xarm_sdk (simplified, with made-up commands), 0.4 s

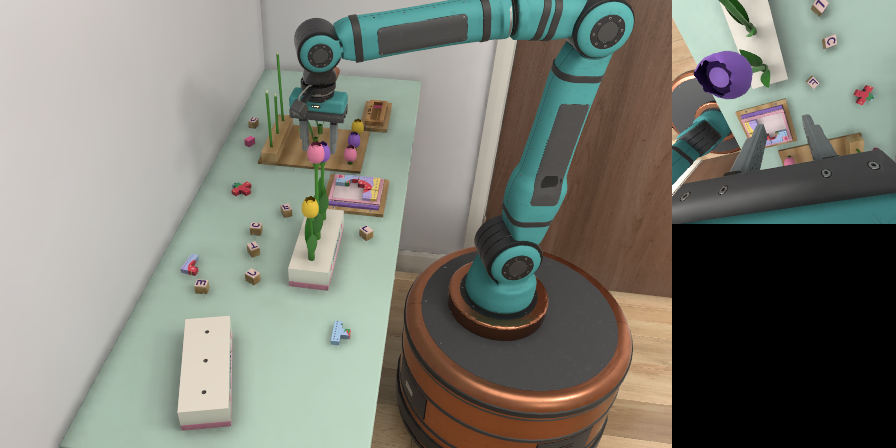R 451 268 185, 0 -1 -100, 97 26 0, 48. Base. Camera -112 1329 949, 34 -70 -63, -90 -45 0
arm.set_servo_cartesian([450.8, 267.7, 185.0, -179.8, 0.3, 104.8])
arm.set_gripper_position(370)
base.move(0.0, 0.0, 0.0)

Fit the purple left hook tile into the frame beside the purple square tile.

arm.set_servo_cartesian([537.3, 394.9, 181.3, -180.1, 0.0, 101.6])
base.move(-0.2, 0.0, 0.0)
